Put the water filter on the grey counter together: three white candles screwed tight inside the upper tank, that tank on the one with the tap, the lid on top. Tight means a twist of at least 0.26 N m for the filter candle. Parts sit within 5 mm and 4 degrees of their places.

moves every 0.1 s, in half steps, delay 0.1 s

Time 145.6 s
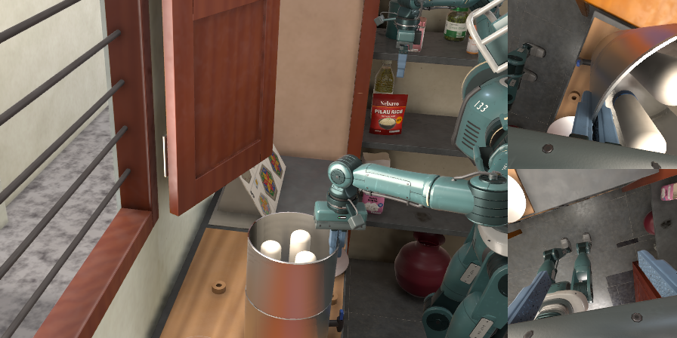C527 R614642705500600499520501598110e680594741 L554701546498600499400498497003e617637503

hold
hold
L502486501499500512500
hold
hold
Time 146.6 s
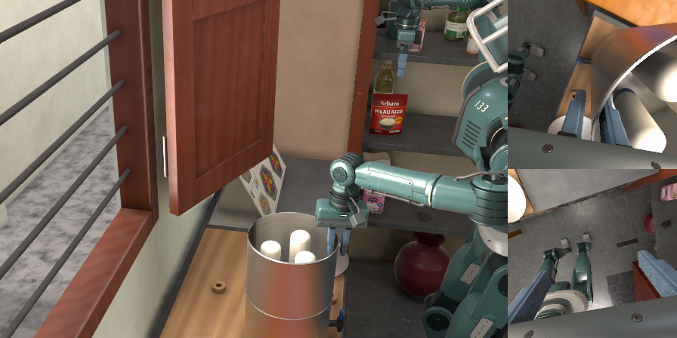C527 R615642705500600499520501598110e680593741 L555700546498600500400498498027e617637504

hold
hold
hold
hold
hold
L498494499501500498500
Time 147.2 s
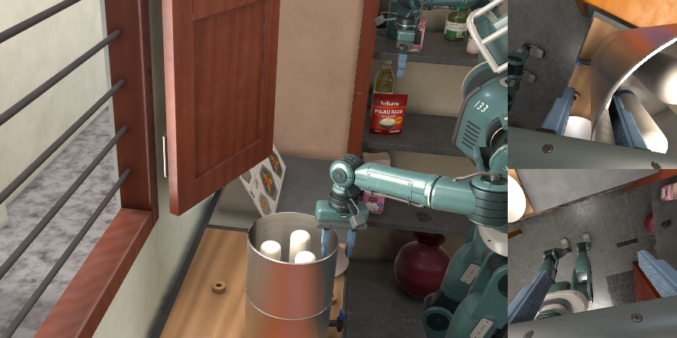C527 R615642705500600499520501598110e680594741 L554701546498600499400498498044e617637503

L496486499
L494464498
L496438499
L500422506
L502422517
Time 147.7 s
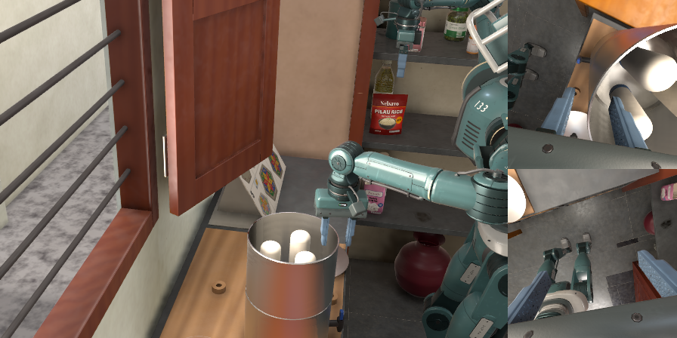C527 R615642705500600499520501598110e680594741 L554688546498600499400498497044e617634504

L499440543501502498500
L495468571501506498500e465466530
L496490592500510500500
L497496603500514500500
L498500605500514500500
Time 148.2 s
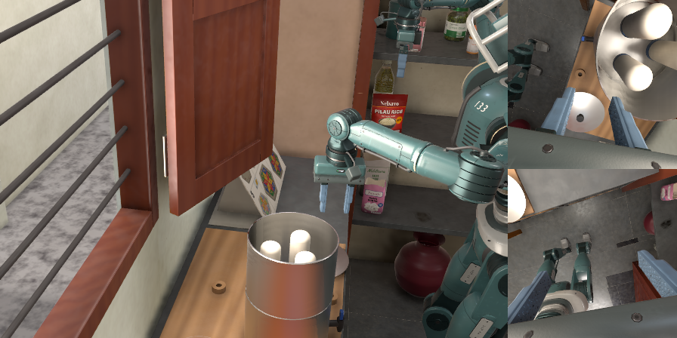C527 R615642705500600499520500598110e680594741 L553680566499600499400499505044e607627513

L496500607500514500500
L496500607500514500500e449474567
L496500607502514501500e452476572
L497500605502514501500e455482575
L497500605500514500500e458486580
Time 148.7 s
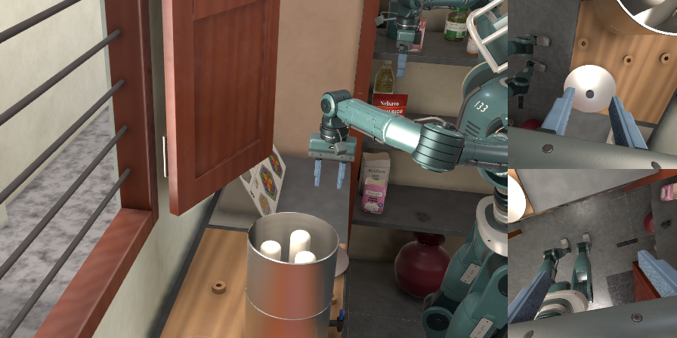C527 R615642705500600499520500598110e680594741 L552680592499600499401499517044e595621527

L497504603500514500500e461492583
L497510603502514501500e465498584
L496528592502514501500e469508577
L496550576500514500500
L497576551500514500500
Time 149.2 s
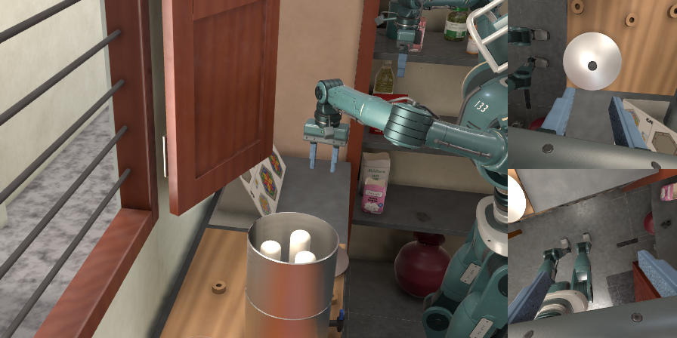C527 R615642705500600499520500598110e680593741 L552686621499600499405500531044e583621554

L499594527502514501500
L500602508502514501500
L499604502500514500500
L498606499500514500500
L499606498500514500500e492548514
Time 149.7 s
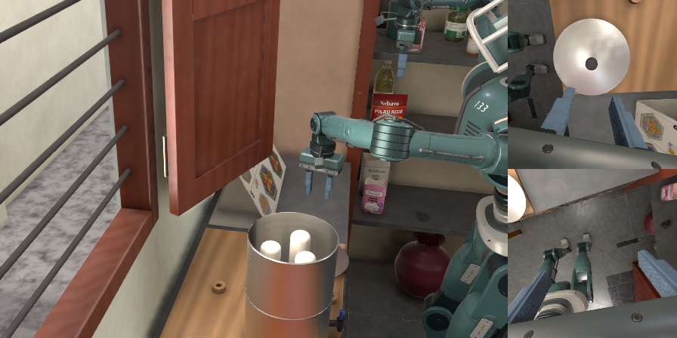C527 R615642705500600499520501598110e680593741 L551714625500600500410500544044e579636559

L499604498500512500500
L500602500500510500500
L500588500500508500500
L500568500
L501540498
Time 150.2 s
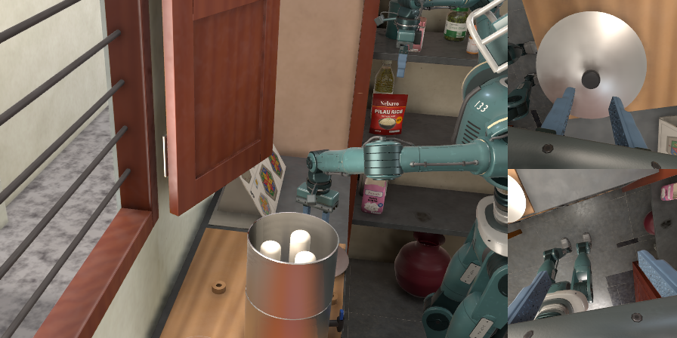C527 R615642705500600499520501598110e680594741 L551739625501600499414501551044e578649564

L500514500
hold
L500500500
L500500500
hold
L500504500
L501520496
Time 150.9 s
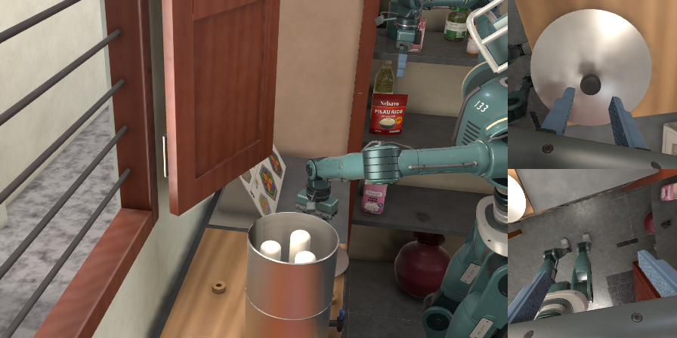C527 R615642705500600499520501598110e680594741 L551741625500600500414501551044e578651564

L503538495502500501500
L503548497
L501548498
L501540498
L501528498
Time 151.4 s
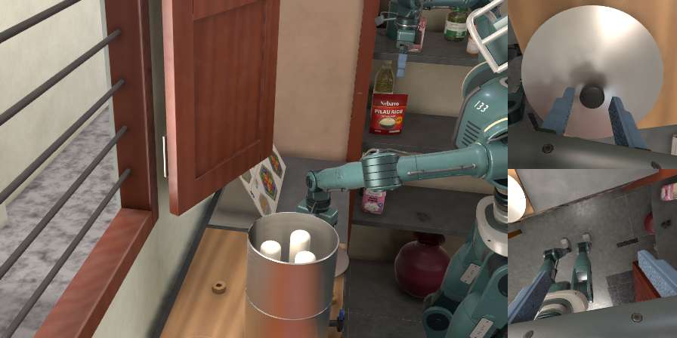C527 R615642705500600499520501598110e680594741 L552752624500600501414500551044e579658566

L500514500
hold
hold
L500500500502500501476
hold
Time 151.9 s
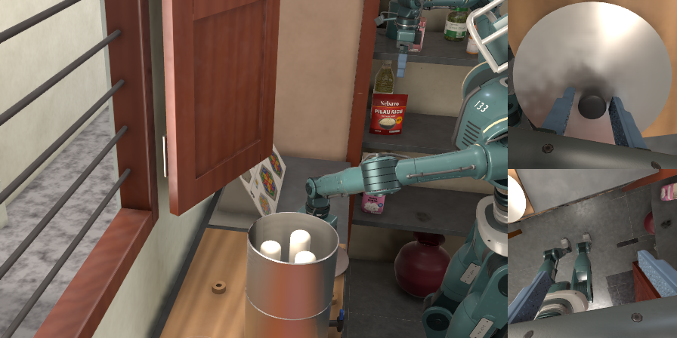C527 R615642705500600499520501598110e680594741 L552755624500600501414500551041e579659566

hold
hold
hold
hold
L500488500
L500472500
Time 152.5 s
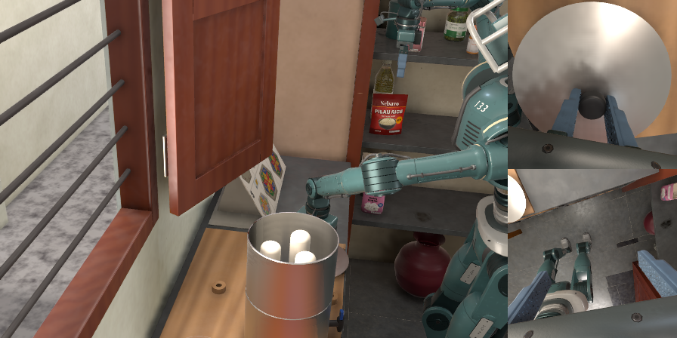C527 R615642705500600499520501598110e680594741 L552755624500600501414499551030e579658566

L499448502
L500428500
L500414500e496444484
L502404501
L501400502
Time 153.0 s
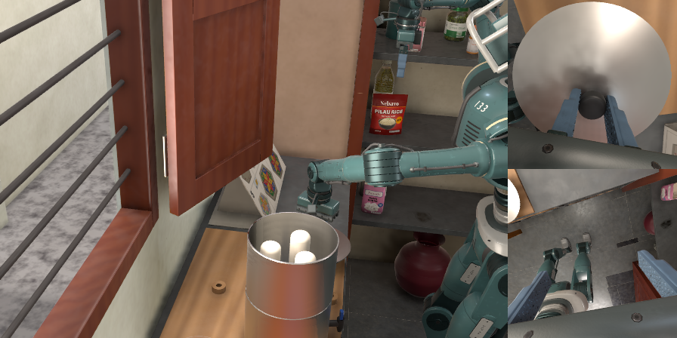C527 R615642705500600499520501598110e680593741 L552737624500600501414499551030e578646561

L499400502
L500402500
L502402501
L500402500
L500402500e510450494
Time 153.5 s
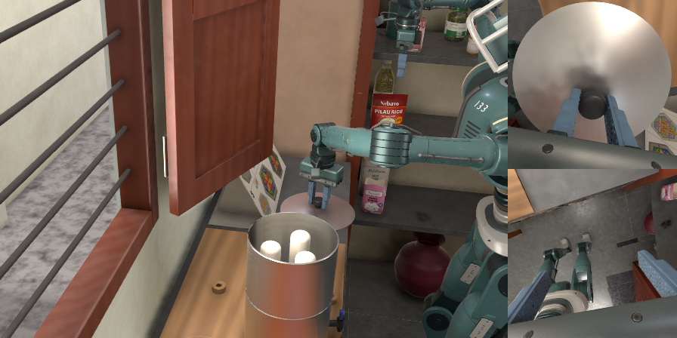C527 R615642705500600499520501598110e680593741 L552710624500600501414499551030e580632556

L500402500e511450497
L499402498e515452492
L496406484
L492414467
L485432446
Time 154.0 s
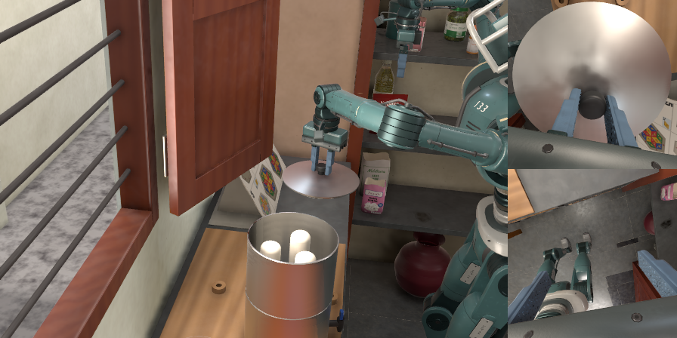C527 R615642705500600499520501598110e680594741 L551683622500600501414499551030e584620552

L478452428
L475472417
L475488410
L474496406e523506444
L472500405e524506449
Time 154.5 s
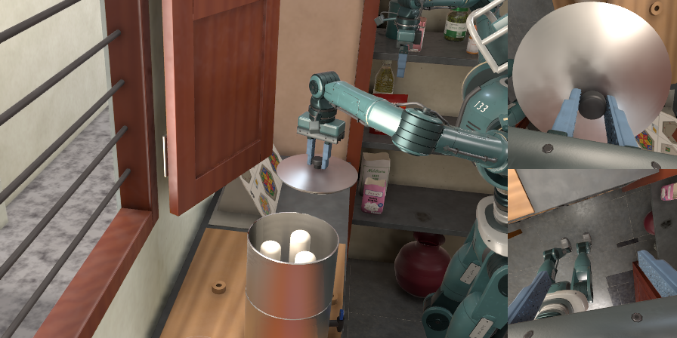C527 R615642705500600499520501598110e680594741 L545674600500600501414499551030e590620537

L474500406e523510452
L474502406498500499500e522512456
L474500406
L474502406
L474502406
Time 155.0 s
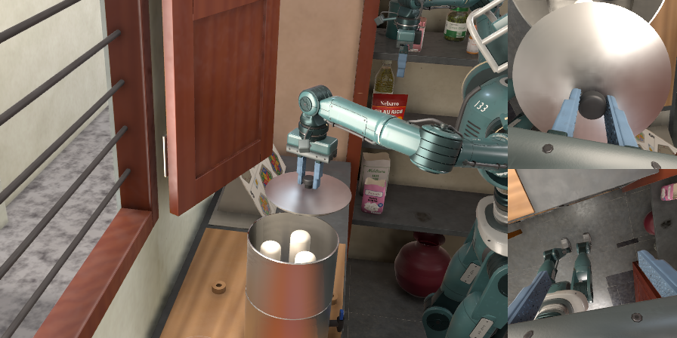C527 R615642705500600499520501598110e680593741 L537674574500600500414500551030e596624525

L474500406
L473500408
L475500410
L478500428
L485498448
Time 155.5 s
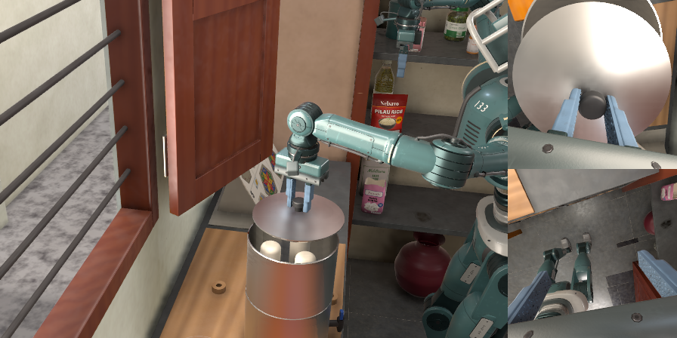C527 R615642705500600499520501598110e680593741 L530675549500600500414500551030e600627520

L492498475
hold
L500500500
hold
hold
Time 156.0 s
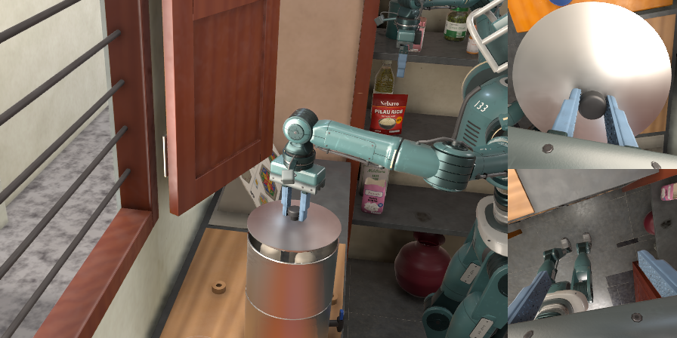C527 R615642705500600499520501598110e680593741 L529675544500600500414500551030e600627519

hold
L501512502e504494499
L501524502e503504497
L499522502e503506497
L500516500
L500512500
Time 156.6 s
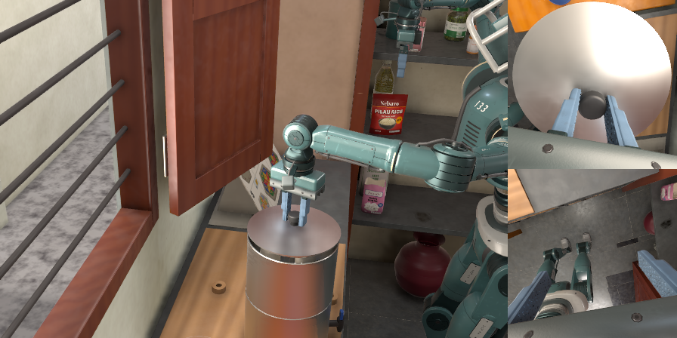C527 R615642705500600499520501598110e680593741 L529679544500600500414500551030e600628519

L500512500
L500514500
L500512500
L500506500501500502500
hold
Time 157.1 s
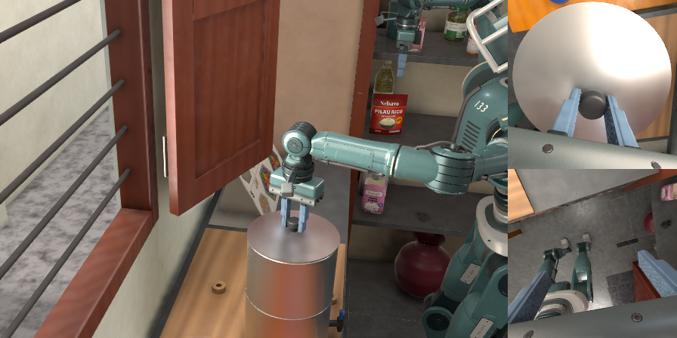C527 R615642705500600499520501598110e680593741 L529682544500600500414500551030e600629518

hold
hold
L498502499500500500540
L498502499500500500540
L500502500500500500540
L500498500500500500540
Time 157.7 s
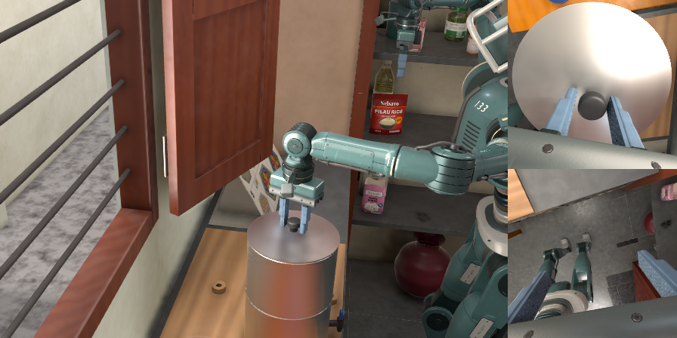C527 R615642705500600499520501598110e680594741 L529683544500600500414500551048e600629518

L500486500500500500532
L502472501
L506454502
L515442504
L537448508
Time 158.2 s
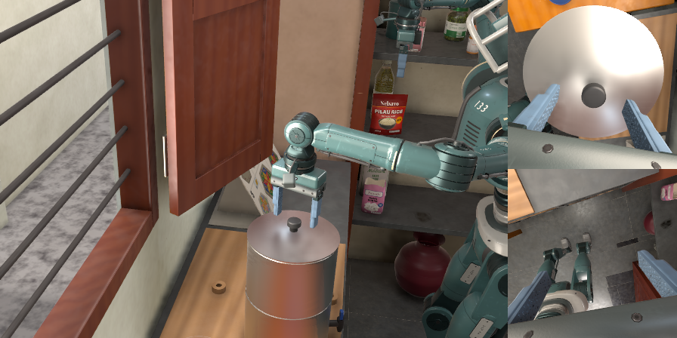C527 R615642705500600499520501598110e680594741 L530673544499600500414500551080e601626518

L557464511
L561478512
L551488510500500500500
L529496506
hold
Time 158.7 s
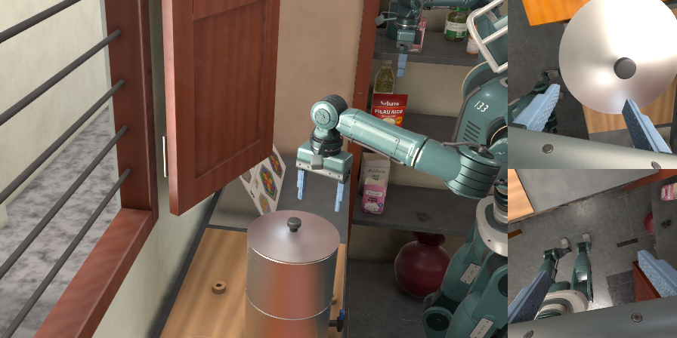C527 R615642705500600499520501598110e680594741 L543667547499600500414499551080e609627511

hold
hold
hold
hold
L500500500
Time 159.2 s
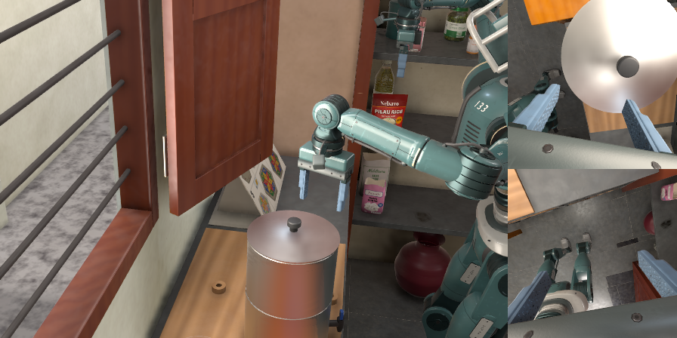C527 R615642705500600499520501598110e680593741 L543667547499600500414499551080e609627511

hold
hold
hold
hold
hold
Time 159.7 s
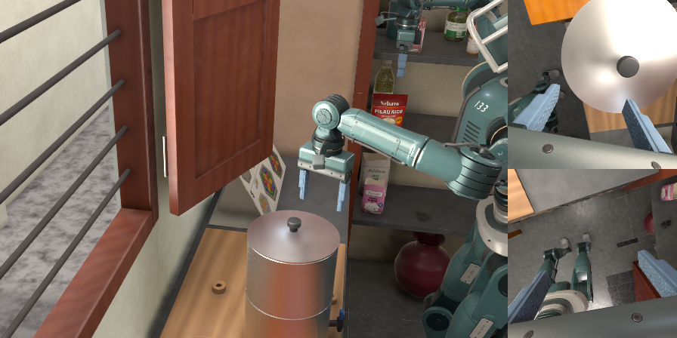C527 R615642705500600499520501598110e680593741 L543667547499600500414500551080e609627511

done
